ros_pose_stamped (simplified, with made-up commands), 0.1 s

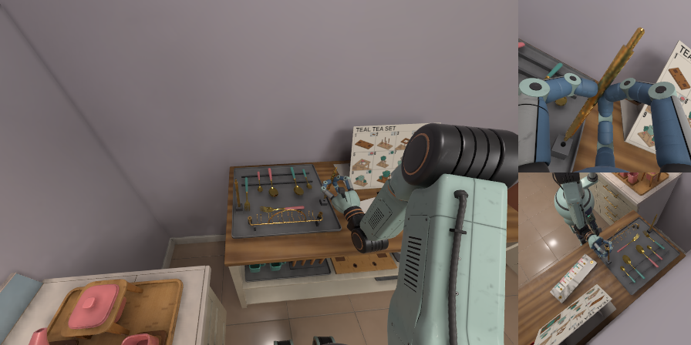R 540 -118 152, 100 9 0, 9 -100 2, 6, tips 0 -17 132, 6 5 132, -6 5 132. Base. Head -3 44. Camera 55 205 673, 72 -4 -69, -6 -100 0
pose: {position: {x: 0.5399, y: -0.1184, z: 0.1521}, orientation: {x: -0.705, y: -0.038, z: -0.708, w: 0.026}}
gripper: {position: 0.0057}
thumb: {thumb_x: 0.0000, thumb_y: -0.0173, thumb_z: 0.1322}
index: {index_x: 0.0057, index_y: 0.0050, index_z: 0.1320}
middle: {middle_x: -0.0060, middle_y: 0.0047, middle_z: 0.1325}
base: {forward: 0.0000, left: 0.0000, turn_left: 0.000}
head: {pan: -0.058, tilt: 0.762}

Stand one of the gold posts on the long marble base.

pose: {position: {x: 0.5399, y: -0.1363, z: 0.1565}, orientation: {x: -0.707, y: -0.028, z: -0.707, w: 0.014}}
gripper: {position: 0.0000}
thumb: {thumb_x: 0.0000, thumb_y: -0.0103, thumb_z: 0.1276}
index: {index_x: -0.0015, index_y: -0.0012, index_z: 0.1248}
middle: {middle_x: 0.0021, middle_y: -0.0010, middle_z: 0.1250}
